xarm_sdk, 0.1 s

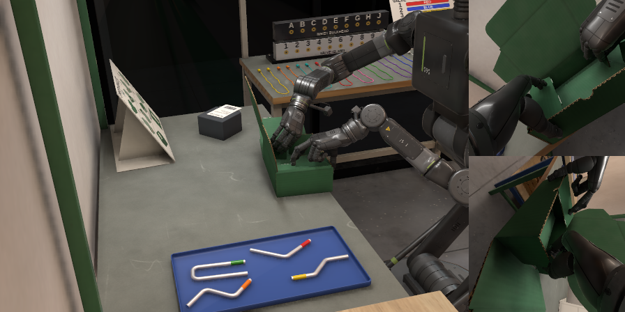R 522 -116 889, 57 -10 -82, 19 98 1, 0, tips 15 38 123, 21 51 126, 5 49 123, -12 48 120, -27 53 109. L 480 73 916, 35 -7 -93, -92 18 -35, 96, tips 15 12 122, 23 -106 124, 7 -106 125, -10 -40 66, -22 -39 60. Base. Camera 959 1402 1646, -17 -88 -44, -98 21 -6
right.set_servo_cartesian([521.7, -116.4, 889.3, 179.1, 35.3, 168.7])
right.set_gripper_position(0)
right.move_thumb(14.6, 38.2, 123.1)
right.move_index(21.4, 50.6, 125.7)
right.move_middle(4.9, 49.5, 123.1)
right.move_ring(-12.0, 47.8, 120.2)
right.move_little(-26.8, 52.6, 108.5)
left.set_servo_cartesian([480.2, 72.8, 916.2, -159.2, -0.1, -100.9])
left.set_gripper_position(850)
left.move_thumb(14.9, 11.5, 122.5)
left.move_index(23.4, -106.0, 124.2)
left.move_middle(6.6, -106.0, 124.6)
left.move_ring(-9.9, -39.9, 66.3)
left.move_little(-21.5, -39.0, 59.9)
base.move(0.0, 0.0, 0.0)

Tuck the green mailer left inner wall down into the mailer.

right.set_servo_cartesian([520.7, -117.7, 876.9, 179.8, 34.3, 169.2])
right.set_gripper_position(5)
right.move_thumb(18.9, 66.7, 109.3)
right.move_index(18.7, 31.0, 116.5)
right.move_middle(5.0, 45.2, 121.0)
right.move_ring(-11.8, 46.6, 119.7)
right.move_little(-27.0, 52.7, 108.5)
left.set_servo_cartesian([480.9, 73.6, 913.3, -159.8, -0.2, -100.7])
left.set_gripper_position(780)
left.move_thumb(14.8, 7.5, 123.3)
left.move_index(23.4, -106.0, 124.3)
left.move_middle(5.6, -99.0, 126.6)
left.move_ring(-9.7, -40.0, 66.6)
left.move_little(-21.2, -39.3, 60.3)
base.move(-0.1, 0.0, 0.0)
